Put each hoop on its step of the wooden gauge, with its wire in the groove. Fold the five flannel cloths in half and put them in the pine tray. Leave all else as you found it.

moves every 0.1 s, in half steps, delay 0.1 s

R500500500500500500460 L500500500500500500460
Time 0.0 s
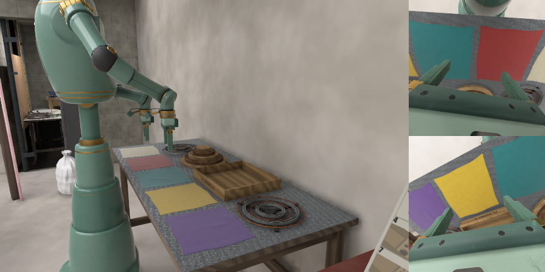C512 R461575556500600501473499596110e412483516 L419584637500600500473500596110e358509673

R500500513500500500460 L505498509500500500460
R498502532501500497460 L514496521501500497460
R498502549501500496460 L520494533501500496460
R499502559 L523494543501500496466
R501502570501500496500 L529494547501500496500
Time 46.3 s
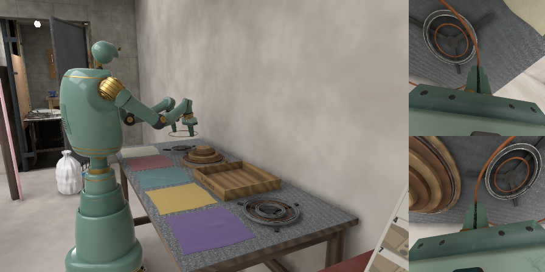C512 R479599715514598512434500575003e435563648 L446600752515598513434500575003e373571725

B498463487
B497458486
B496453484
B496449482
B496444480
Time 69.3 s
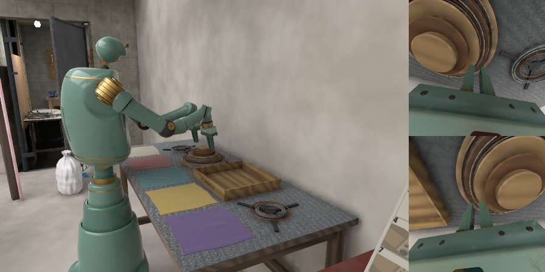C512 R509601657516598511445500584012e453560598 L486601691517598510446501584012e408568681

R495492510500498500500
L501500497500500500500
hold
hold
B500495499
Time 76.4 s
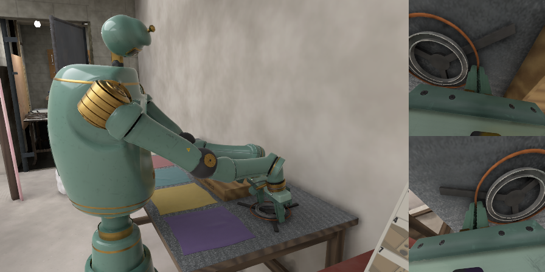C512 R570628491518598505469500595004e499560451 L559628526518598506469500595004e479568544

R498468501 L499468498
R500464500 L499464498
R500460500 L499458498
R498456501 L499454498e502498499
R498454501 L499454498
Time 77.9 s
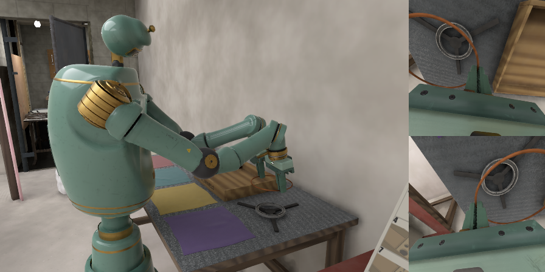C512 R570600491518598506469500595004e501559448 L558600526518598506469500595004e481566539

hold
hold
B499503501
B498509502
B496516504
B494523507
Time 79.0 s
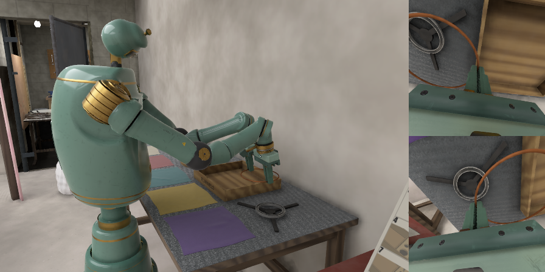C512 R563600516518598506465500594004e496559468 L549600550518598507465500594004e472566558

B487551514
B486554515
B486556516
B486555516
B486556516
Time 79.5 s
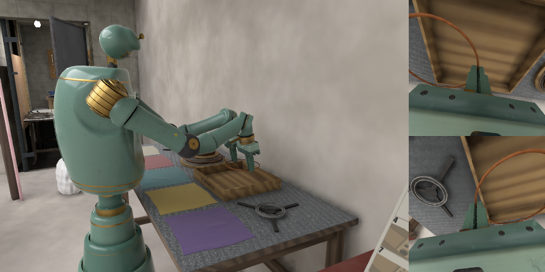C512 R550600551517598507460500592004e486559498 L535600584518598508460500592004e457566587

B486555515
B486554515
B487550514
B488547513
B489542512
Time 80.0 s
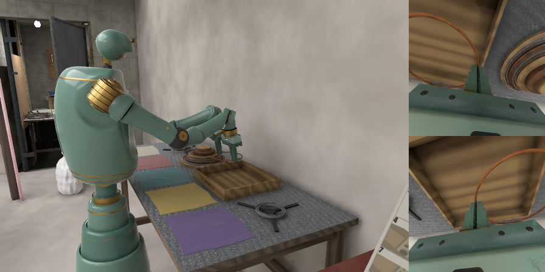C512 R534600587517598508455501589004e472559535 L517600620517598509455500589004e438566621

B490537511
B492532509
B494526507
B495520505
B497513504
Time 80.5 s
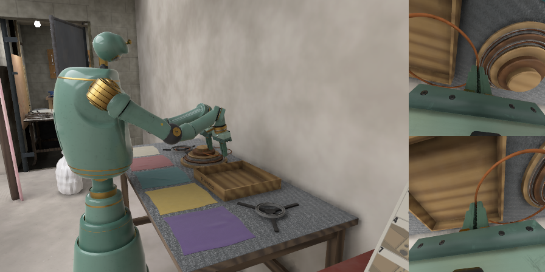C512 R525600605517598508452501588004e465559550 L507600637517598509452500588004e429566635

hold
B500504501
B500509502
B500518504
B500526507
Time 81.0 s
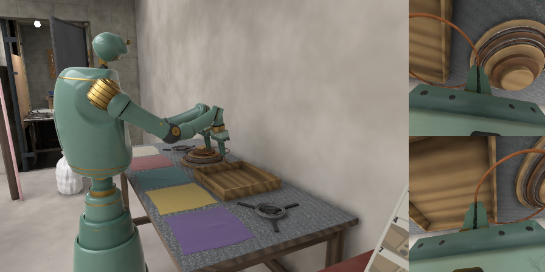C512 R523600610516598509451500587004e463559555 L505600642516598510451500587004e426566640

B500533509
B500540511
B499545512
B499552513
B500555514
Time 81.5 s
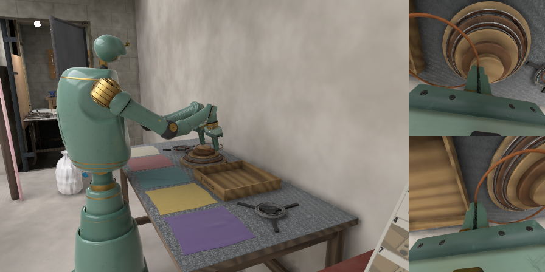C512 R515600636516598509448500586004e458559576 L495600667516598510448500585004e417566659

B500560516
B499563517
B499563516
B500563516
B500561516
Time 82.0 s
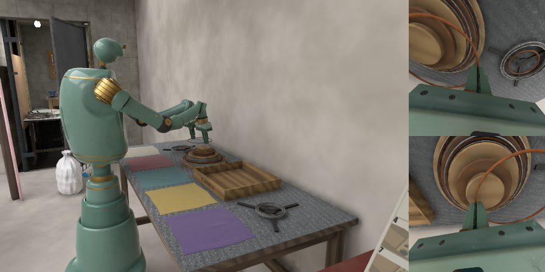C512 R500600674516598510443500582004e447559610 L479600704516598511443500582004e402566691

B499560516
B499556515
B500552514
B500547512
L502500499 B500539510
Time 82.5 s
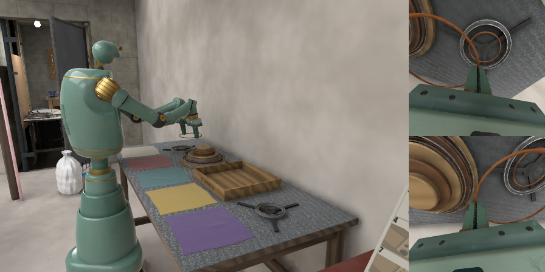C512 R485599710515598511439501579004e435559644 L462600739515598512439500579004e385566722

B500534509
B500526507
B500518505
B500510503
hold
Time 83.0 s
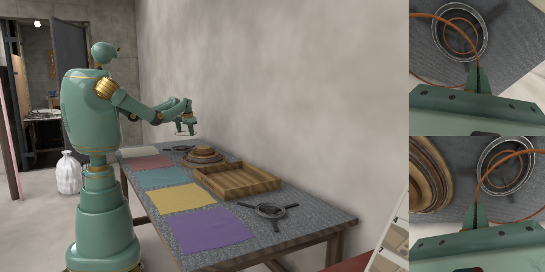C512 R476600726515598511437501577004e427559662 L453600755515598512437500577004e376566738

hold
hold
hold
hold
R494508500 L494508500
R489518498 L489518498
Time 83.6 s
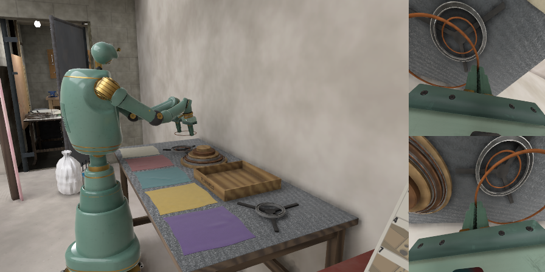C512 R476600726515598512437500577004e427560662 L452600755515598512437500577004e375566738

R484526497 L484526497
R485530499 L485530499
R485534499 L485534499
R485536499 L485536499
R487538498 L487540498
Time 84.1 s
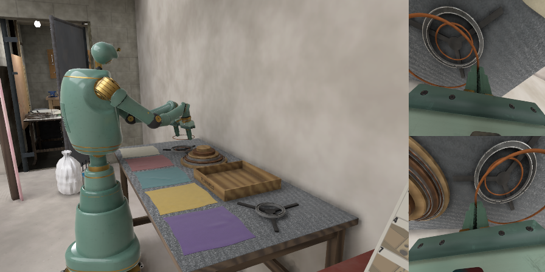C512 R472609726515598512437500577004e424564659 L449609754515598512437500577004e370571738

R489538498 L491540499
R493540498 L494540500
R496540499 L496540499
R497536499 L498536501
R497534499 L498534501
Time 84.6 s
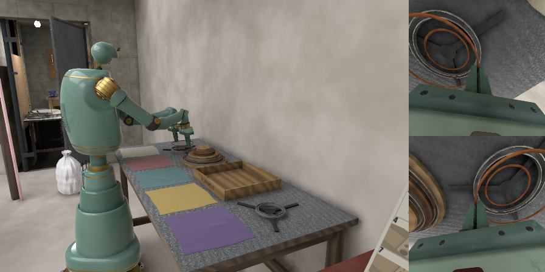C512 R471618726515598512437500578004e423566659 L447619754515598512437500577004e368574740

R500528500 L498528501
R500522500 L498524501
R499512498
R499504498 L500504500
hold
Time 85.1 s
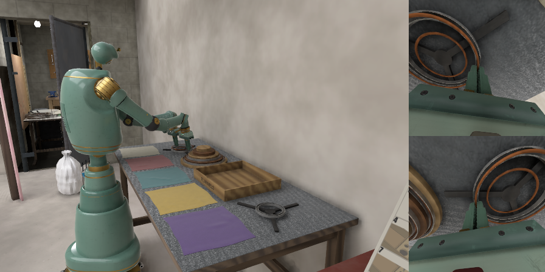C512 R471624726515598512437500578004e422567659 L447625754515598512437500577004e367574741

hold
R500502500 L501500502
R500504500 L501502502
hold
R500500500500500500514 L500500500500500500514
L500500500
hold
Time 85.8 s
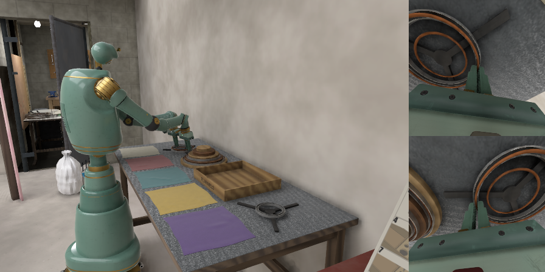C512 R471625726515598512437500578018e422567659 L447625754515598512437500578006e367574741

hold
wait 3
R500506500 L499506498
R499510498499500498482 L499510498502500499482
R497508499 L498508501
hold
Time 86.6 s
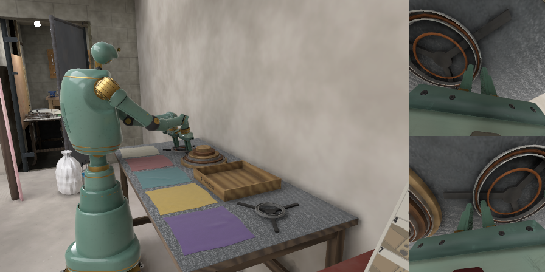C512 R471626726515598512437501578011e422567659 L447626754515598513437500577010e367574741

hold
hold
hold
R501488502 L499494498
R503476501 L499482498
R501466502 L497468499
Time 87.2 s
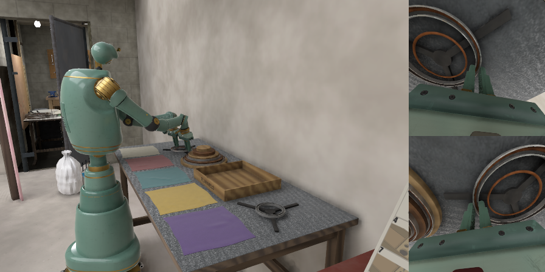C512 R471624726515598511436501577010e422567659 L447624754515598513436500577010e367574741

R501460502 L497462499e504496501
R501456502 L499460498
R503452501 L500456500
R501450502 L497454499
R501450502 L497452499
